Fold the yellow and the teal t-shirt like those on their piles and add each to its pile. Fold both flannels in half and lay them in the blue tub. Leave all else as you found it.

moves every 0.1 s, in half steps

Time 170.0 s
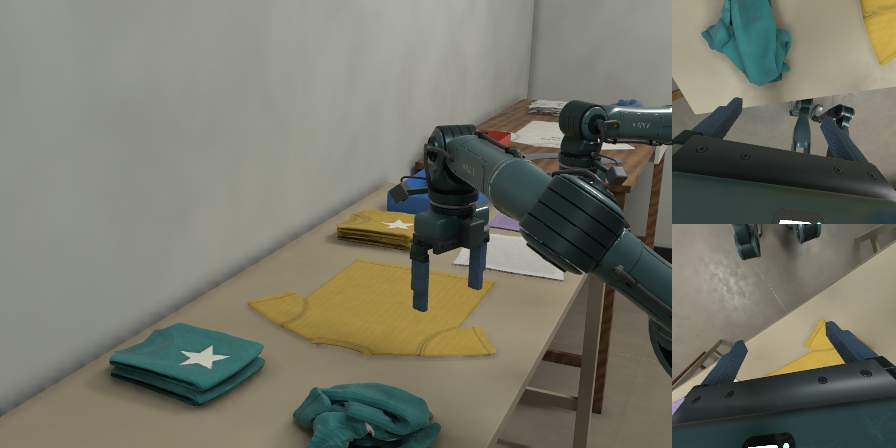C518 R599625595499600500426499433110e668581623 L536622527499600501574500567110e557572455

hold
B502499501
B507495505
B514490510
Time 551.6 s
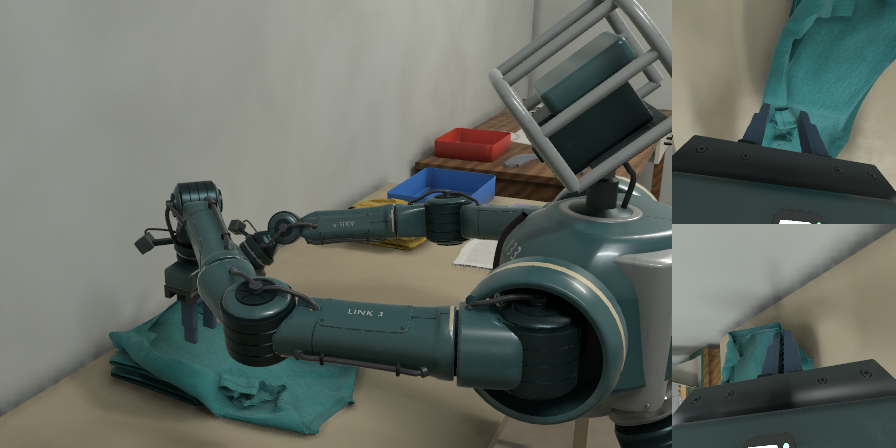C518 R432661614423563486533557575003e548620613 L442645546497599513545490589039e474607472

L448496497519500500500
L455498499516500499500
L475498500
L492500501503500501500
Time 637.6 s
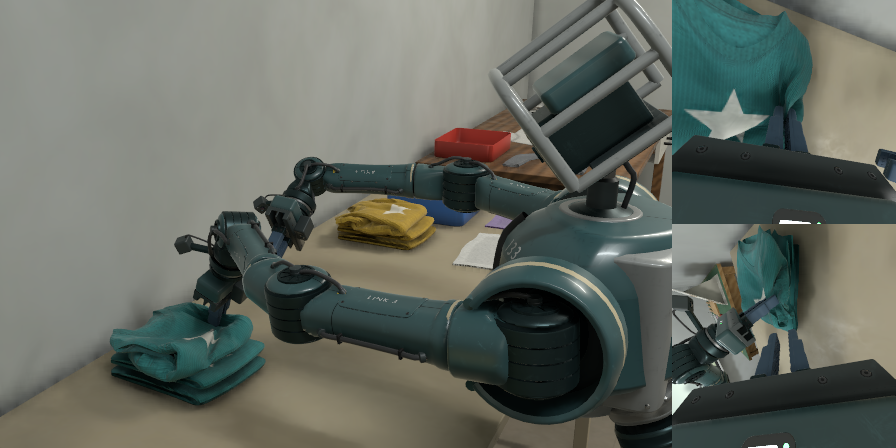C518 R464643609461564434521576561014e557606621 L443659588475588539552478583005e485612497

hold
hold
hold
hold
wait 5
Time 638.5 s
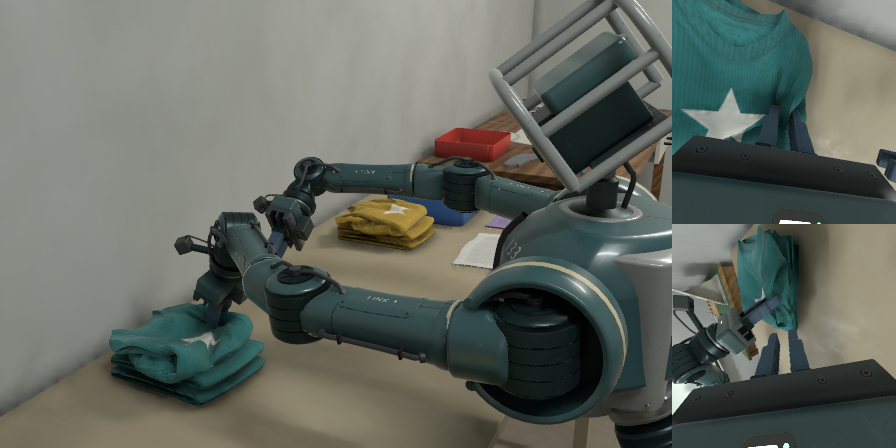C518 R464643609461564434521576561014e557606621 L443659588475588539552478583016e485612497

L497488499499498498500
L497474497499498496503
L500460494499498496503
L502450489499500496500
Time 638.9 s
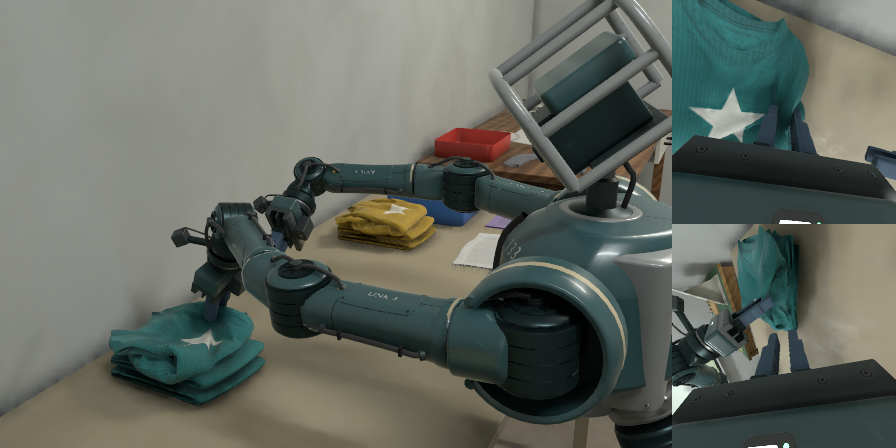C518 R464643609461564434521576561014e557606621 L442654588476589538550478584019e485610498

L500452481496500495500
L498456475494500494500
L493466467491498492500
L488468460489498491500
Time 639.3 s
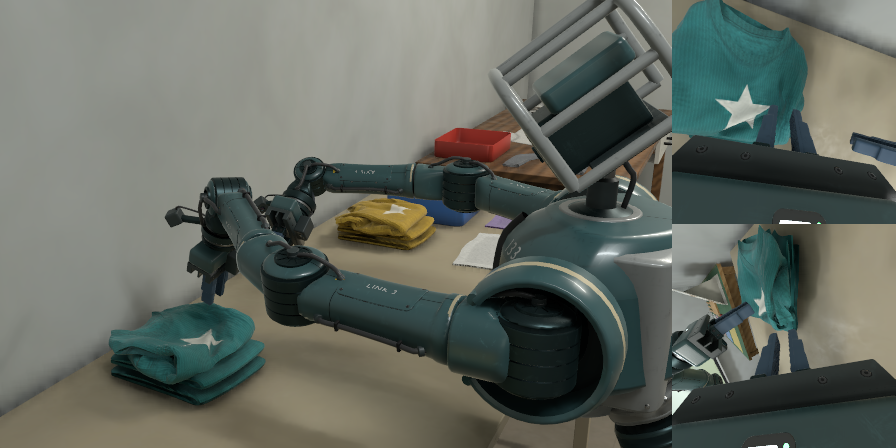C518 R464643609461564434521576561014e557606621 L442645582480592535549479585019e484605496

L484476453489498491500
L482480447491500492500
L479488444492498494500
L480494448492498494500
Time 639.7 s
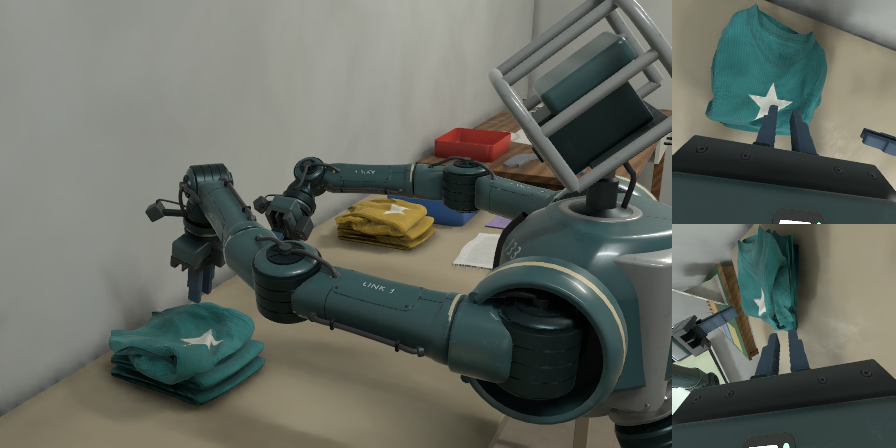C518 R464643609461564434521576561014e557606621 L438640571485595528547482587019e481602491

L486498467
hold
L499500498
hold
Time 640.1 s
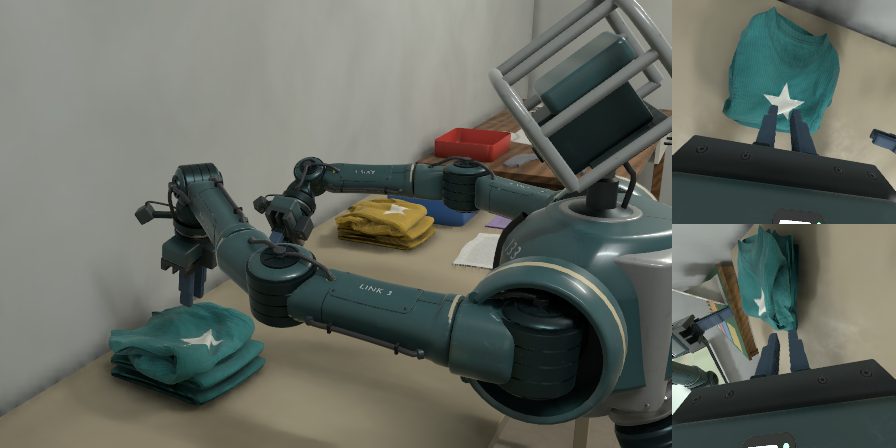C518 R464643609461564434521576561014e557606621 L437640567486596526546483587019e480602489

hold
R499498496505494502500 L499500496500506500500
R495498491511488507504 L498500494499514503503e498494488
R493496486513486508500 L495502491499520504500
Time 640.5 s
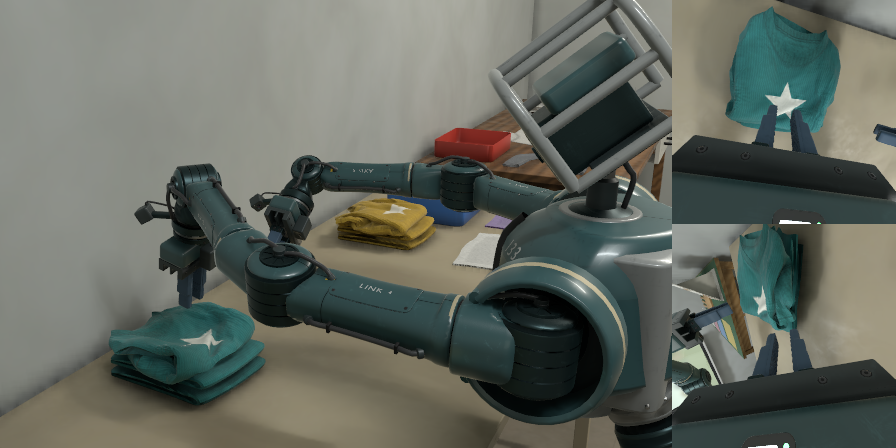C518 R463643608462566435515574566018e556606620 L436640566487596526552484584022e480602488

R494496487516484509500 L495500491498522507500
R493496486516482509500 L495500491498524507500
R493498486517482511504 L495500491500524506500
R492498484517482511500 L494502489499524504500
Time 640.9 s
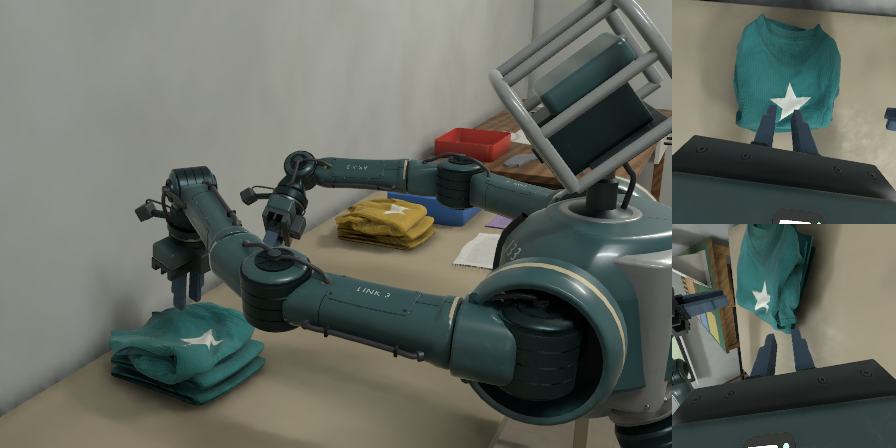C518 R462642605465571439500566575022e553604619 L435640564487595528567488574022e478602485

R492498484519482512500 L496502489498526507505
R492498482519480512500 L494502489498528507500
R490498482519478512505 L494502489498528507505
R490500482521478512500 L494502489498528507500
